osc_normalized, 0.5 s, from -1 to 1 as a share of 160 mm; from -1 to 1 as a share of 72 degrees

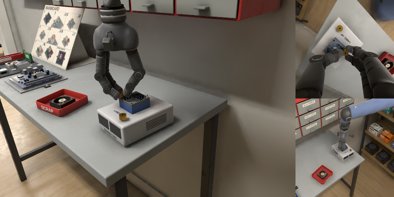R 636 -532 875, 1 0 -100, -21 98 0, 5, tips 0 -16 177, 15 11 178, -15 12 178. Base. Camera 96 -845 1140, 83 36 -43, 38 -92 -5

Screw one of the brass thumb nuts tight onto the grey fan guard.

[-0.016, 0.003, 0.001, 0.005, 0.002, -0.715, 1.00, 0.000, -0.011, 0.005, 0.000, 0.020, 0.008, 0.000, 0.000, 0.000, 0.000, 0.000, 0.000]
